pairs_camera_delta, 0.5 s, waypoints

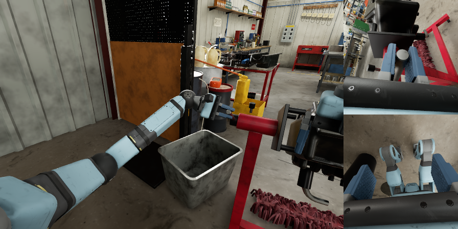R 287 70 302, 0 91 41, 77 26 -58, 94. L 224 -5 673, 93 32 -17, -32 95 3, 19. Camera 1221, 0 -91 -41

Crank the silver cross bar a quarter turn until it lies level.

R: position x=+1 y=+0 z=+0 | L: position x=-7 y=+104 z=+13 rotation rx=+21.4 ry=+4.1 rz=-6.8 grip=-19
